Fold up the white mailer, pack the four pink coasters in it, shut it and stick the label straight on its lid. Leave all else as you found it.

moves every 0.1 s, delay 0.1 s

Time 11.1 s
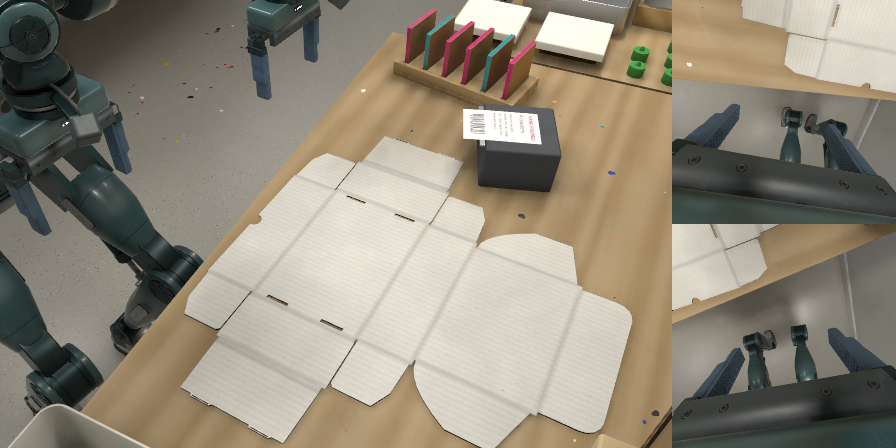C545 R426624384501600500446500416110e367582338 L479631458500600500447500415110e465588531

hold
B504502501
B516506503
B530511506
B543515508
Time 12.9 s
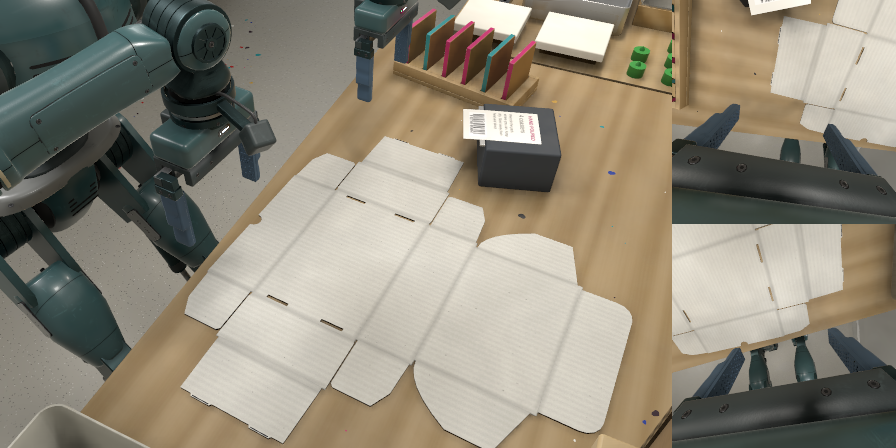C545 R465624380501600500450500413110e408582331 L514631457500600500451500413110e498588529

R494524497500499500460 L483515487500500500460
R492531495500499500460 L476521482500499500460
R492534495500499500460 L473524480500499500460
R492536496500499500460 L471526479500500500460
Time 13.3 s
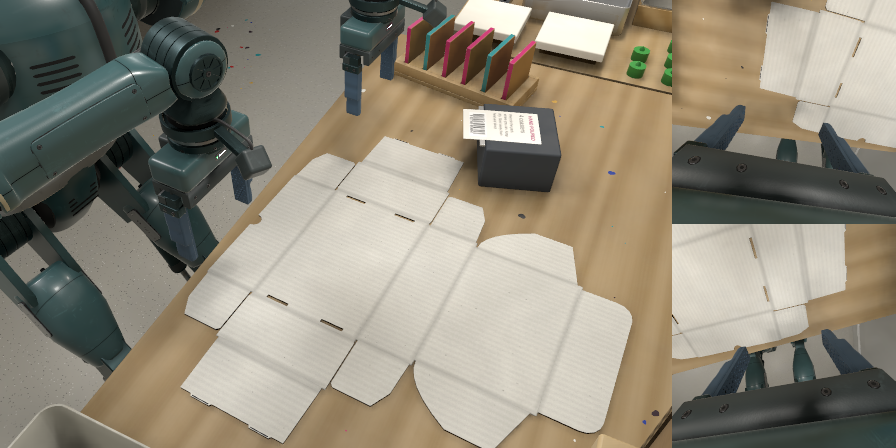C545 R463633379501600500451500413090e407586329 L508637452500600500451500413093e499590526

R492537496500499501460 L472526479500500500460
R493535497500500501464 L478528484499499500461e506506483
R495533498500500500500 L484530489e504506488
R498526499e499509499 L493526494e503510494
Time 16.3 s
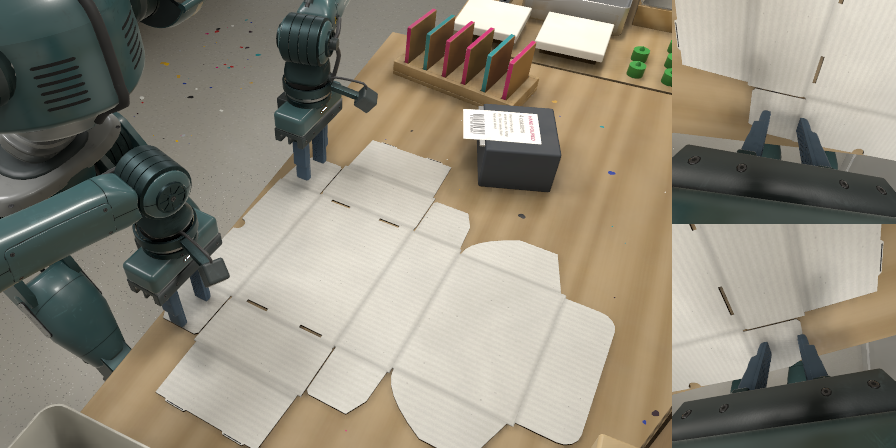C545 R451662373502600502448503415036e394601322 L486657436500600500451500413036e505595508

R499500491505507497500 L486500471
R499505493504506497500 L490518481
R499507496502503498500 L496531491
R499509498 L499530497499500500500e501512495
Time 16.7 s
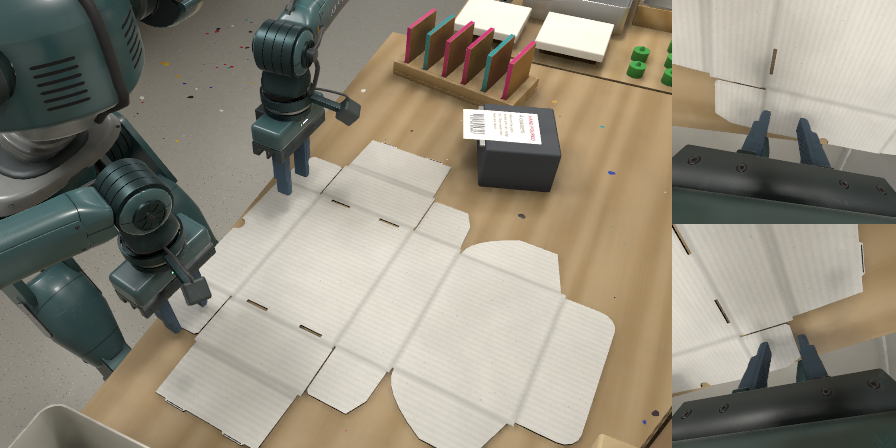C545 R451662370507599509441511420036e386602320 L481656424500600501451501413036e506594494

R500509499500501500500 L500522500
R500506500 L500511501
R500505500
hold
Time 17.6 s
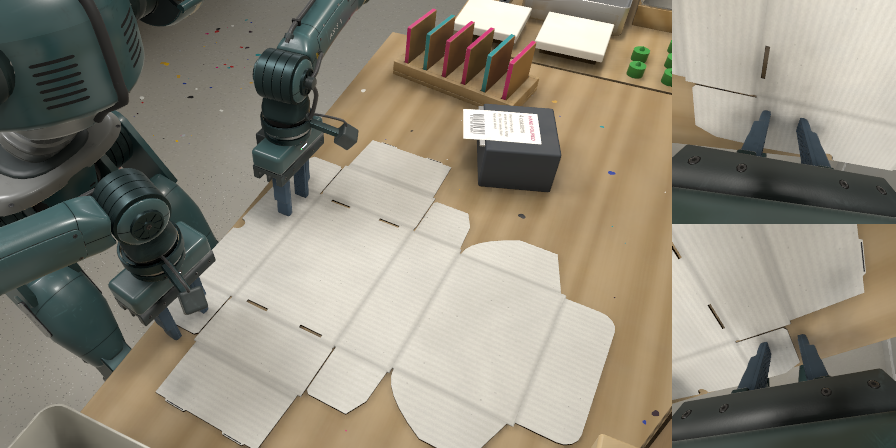C545 R451664369508599509439511422037e386603320 L481664423500600500451500413036e506597493

R503501507
R502499505502500501500 L500509500
R503495505506501507500
R503491505509501511500
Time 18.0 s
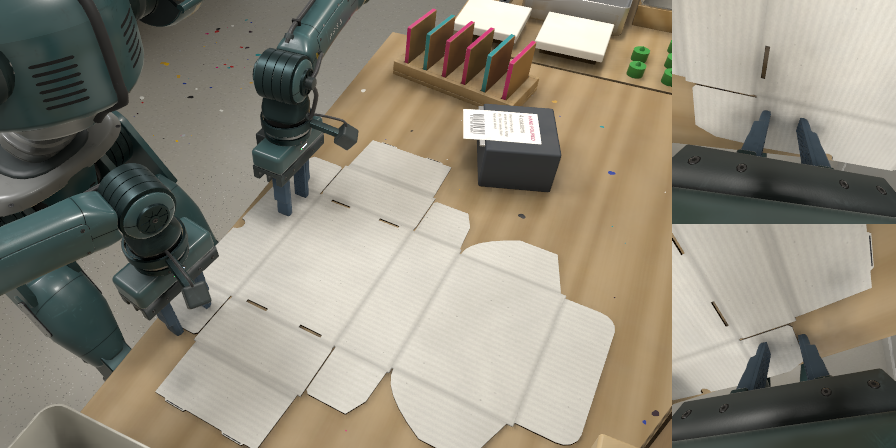C545 R451664371507599508438510422039e388603321 L481664423500600500451500413036e506597493

R504488505508502509500
R505487507505503505500e509492502 Le500503499
R506486508503501503500
R506487509503498502500
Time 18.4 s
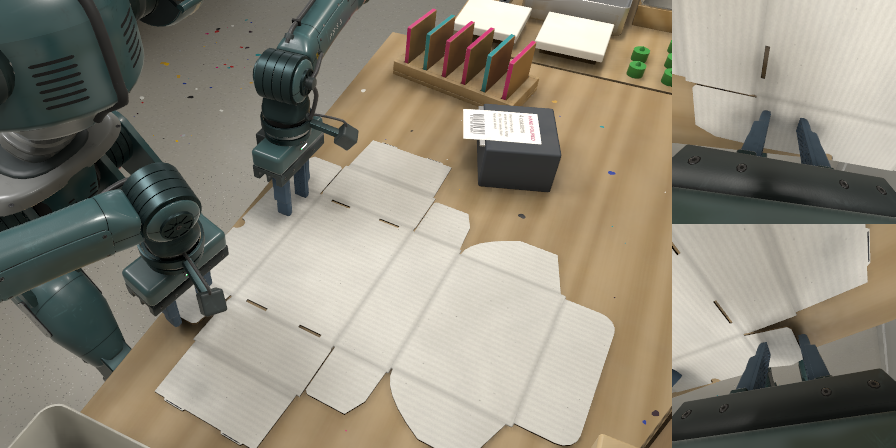C545 R452659372493598517435508425039e393601322 L481664423500600500450500413036e506597493

R506488511505493502500
R506490511507488503500
R505491510506485501500
R504489510503486497500
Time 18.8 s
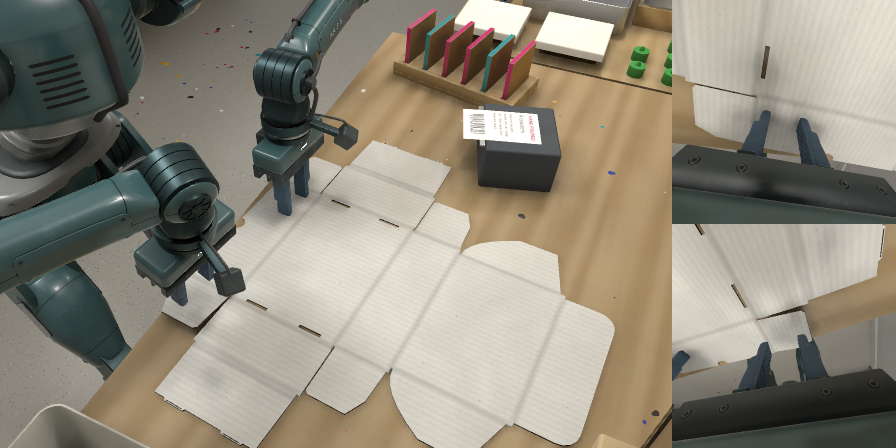C545 R454654376486597521442509419036e398599323 L481664423500600500450500413036e506597493

R507489514500493495500
R511491517497500494500
R514496520498504491500
R515502522500506488500
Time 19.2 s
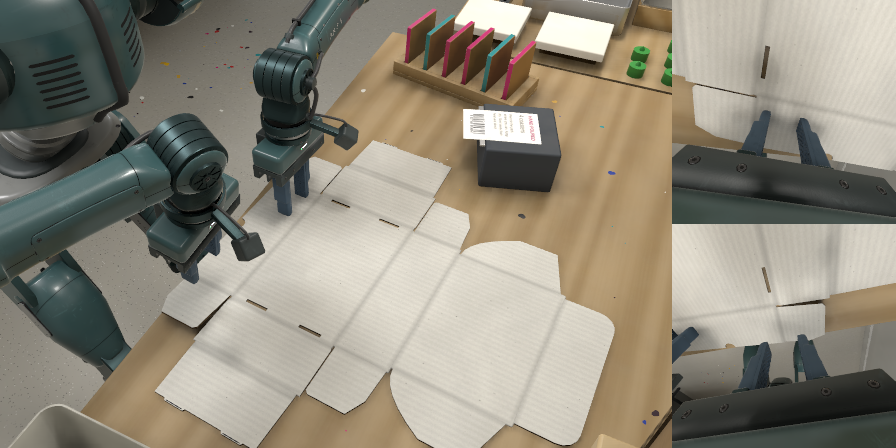C545 R456649382490597520453513413036e402597325 L481664423500600500450500413036e506597493

R515508522502504486500
R514512522504502485500
R512515520507501488500e498510499
R510517516509500493500
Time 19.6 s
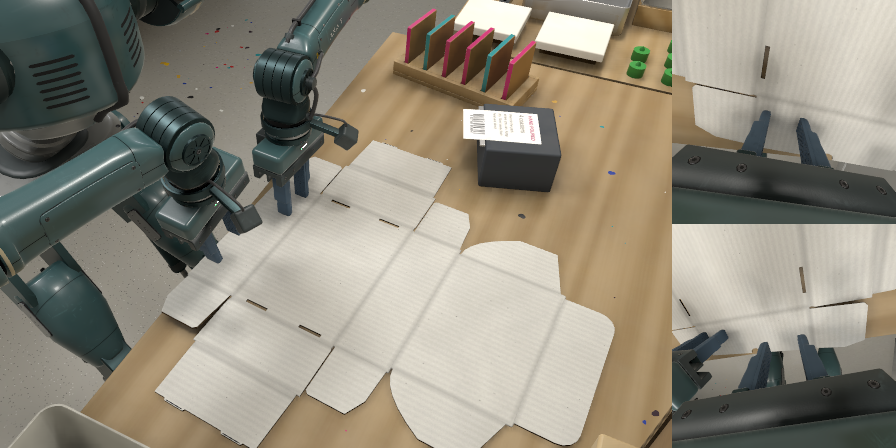C545 R462652392511597522452525416036e403600325 L481664423500600500450500413036e506597493

R507518511507500496500
R505517506505500497500 L500508501
R503518503 L502499503
R502517501 L505491508499498501500
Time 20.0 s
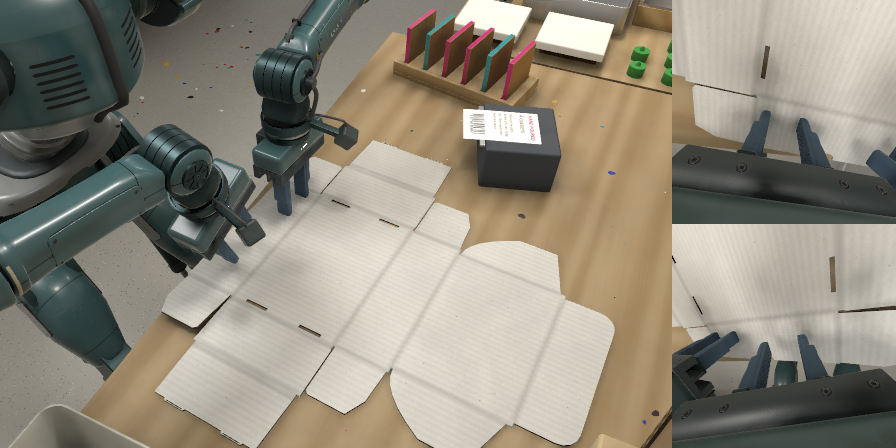C545 R465659397519593532454537419036e403605325 L481664423500600500450500413036e506597493

R500510501 L511488520497496501500
L518492531495495502500
L521496535495494503500
L520498534495493503500
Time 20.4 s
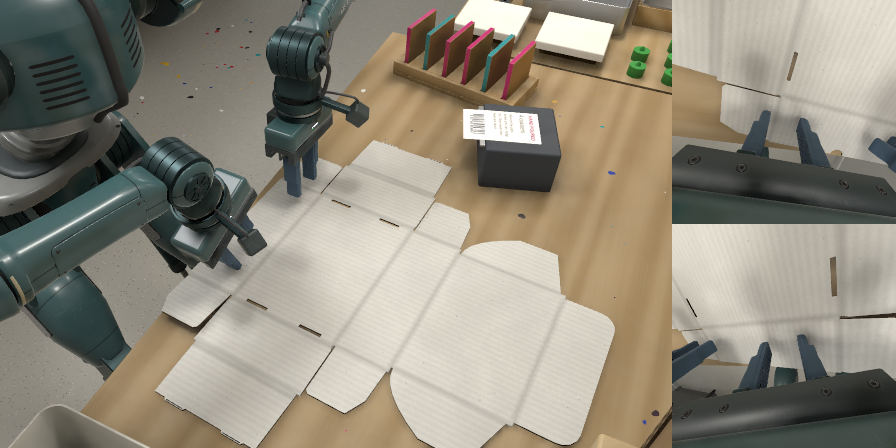C545 R466662397519593532455537419036e403607325 L485660432498600496455495411036e506597506

L517503529496494502500
L514508523497496502500
L508512513
L503514504
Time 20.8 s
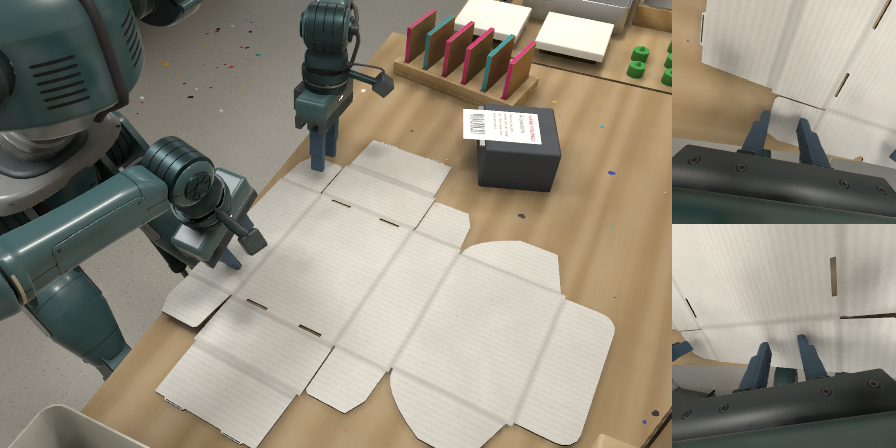C545 R466662397519593532455537419036e403607325 L492661445496599489463488408036e501599525

L500510499
hold
hold
L500503496499499500500
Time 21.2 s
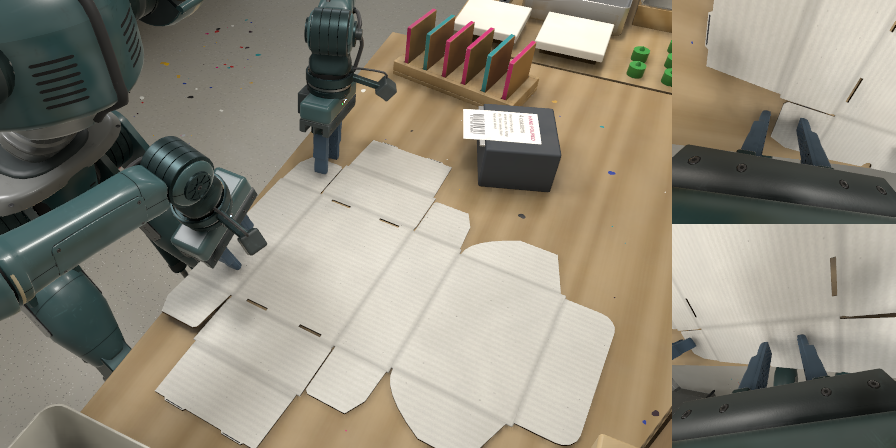C545 R466662397519593532455537419036e403606325 L493663446496599489463488408036e501601526

L499502493e502497494
L497502490499499501500
L495502489
L496500493
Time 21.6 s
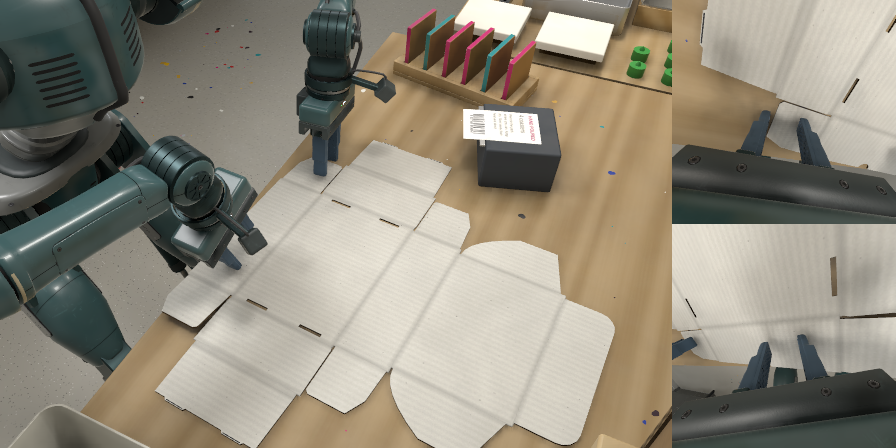C545 R466662397519593532455537419036e403606325 L492663444496599489464489407037e501600524

L497499495499500502500
L498495495502500507500
L498491494506500512500
L498487493505498511500
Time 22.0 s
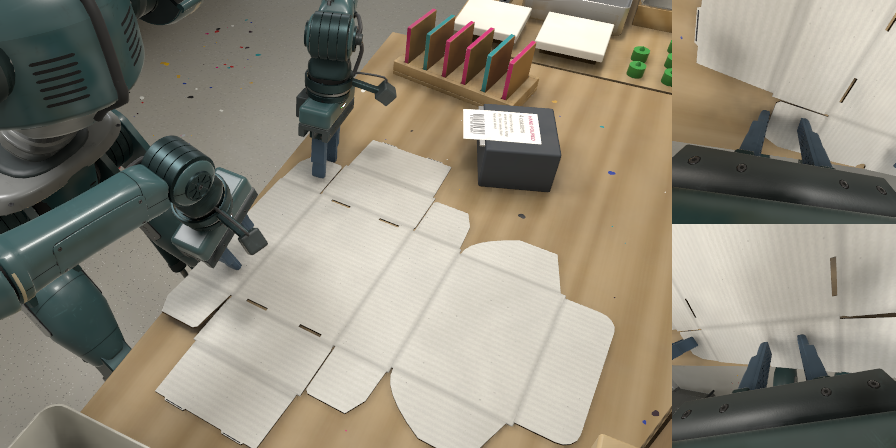C545 R466662397519593532455537419036e403606325 L492663443492599492465490407038e502599522

L497486492502496507500
L496486491500498504500
L494487490500502504500
L493488489500507506500
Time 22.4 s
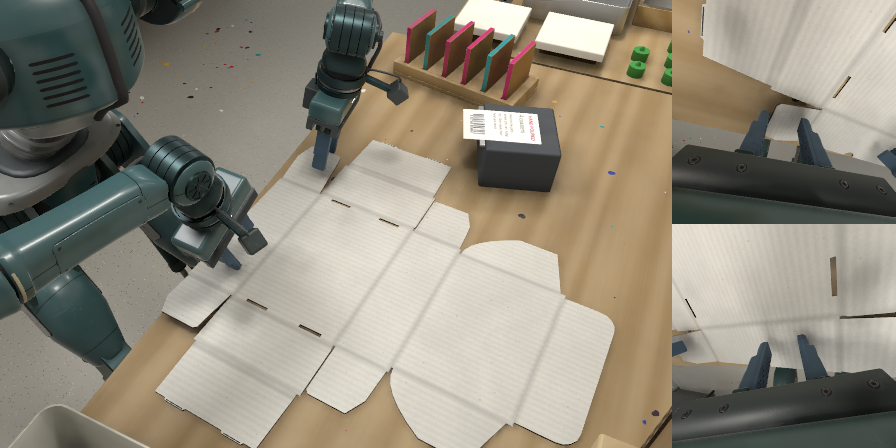C545 R466662397519593532455537419036e403606325 L491657442481598498469492405038e503598518

L493490489499512507500
L494490492498515505500
L493489492496514501500
L492489487496507497500e501492492
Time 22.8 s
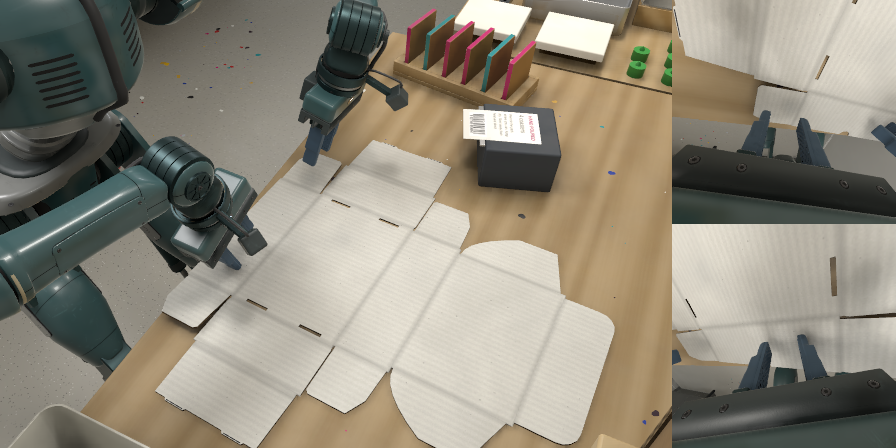C545 R466662397519593532455537419036e403606325 L489652438473596502454489412036e505597512

L490491482496500494500e501489489
L488496478493496494500
L487501476490494495500
L488507477487496496500
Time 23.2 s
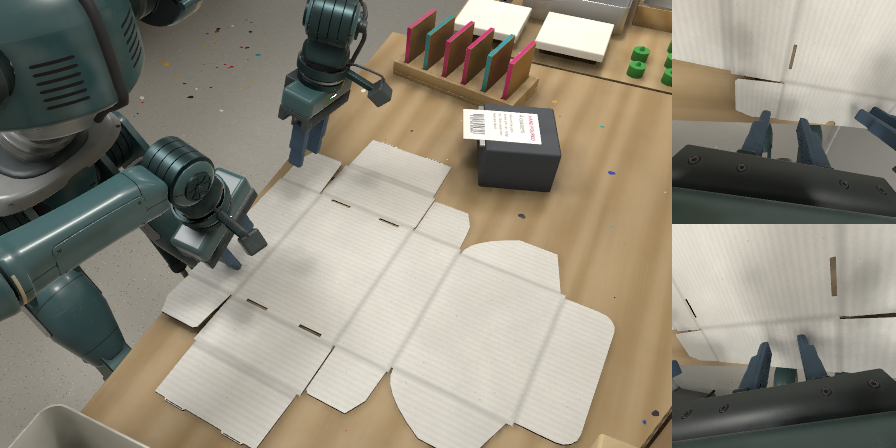C545 R466662397519593532455537419036e403606325 L484648431481598495450485415036e505594508

L488512478485499496500
L488516480486500500500
L490517483489500504500
L494518488493500504500
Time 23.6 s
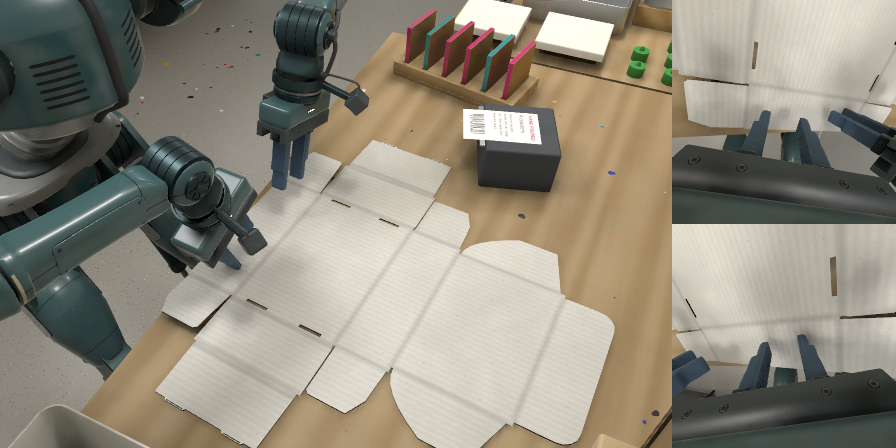C545 R466662397519593532455537419036e403606325 L478653421485596475452471417036e506598508

R500506501 L497518493496500503500
R498498496500501501500 L498517496e501506499
R494491489498502502500 L500517499
R485491475495504504500 L500510500
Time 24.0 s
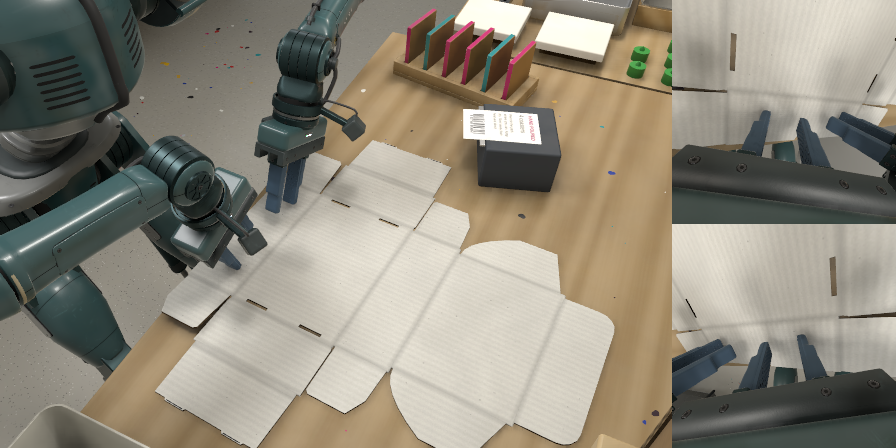C545 R466661397518593531454536419036e403606325 L476661418481593468454463420036e506603508

R479495463492505506500
R477500458491506507500e472490491
R477501458491506506500e472489493
R479505462492505506500
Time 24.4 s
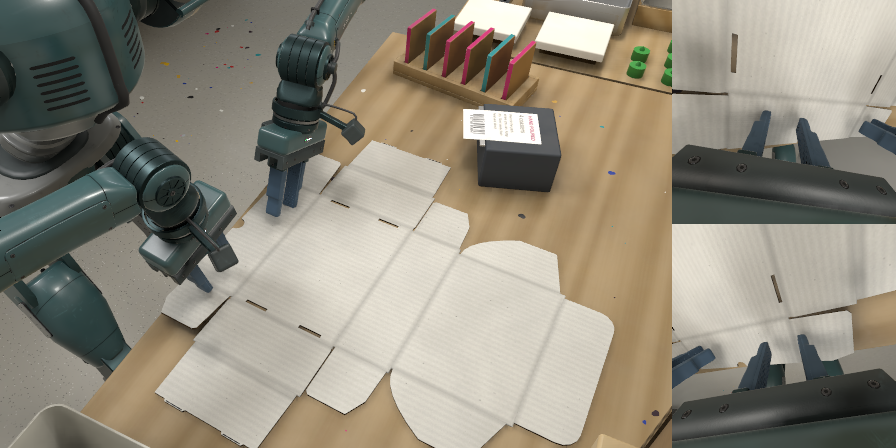C545 R457659382513597520445524420036e393602322 L477661418482593468454463420035e506603507

R482509469493504505500
R490513482496503503500
R497515494
R501510499
